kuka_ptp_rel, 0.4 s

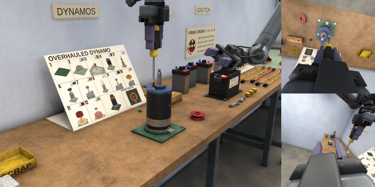R joints 27 6 -103 27 56 63 46, 389 57 276, 11 98 15, 85 -18 50, 44. L joints 29 -3 4 64 -65 -93 -127, 559 168 317, 3 -3 -100, 17 99 -3, 30. Torso joints 773. Base. Camera 143 942 427, 49 -82 -30, -86 -52 -1

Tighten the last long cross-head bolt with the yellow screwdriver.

R: PTP_REL {A1 0.00, A2 -0.03, A3 0.07, A4 -0.05, A5 -0.06, A6 0.06, A7 -0.04}
L: PTP_REL {A1 -4.12, A2 -0.15, A3 -4.24, A4 6.46, A5 21.21, A6 -1.32, A7 28.60}
L: GRIP(0.0)
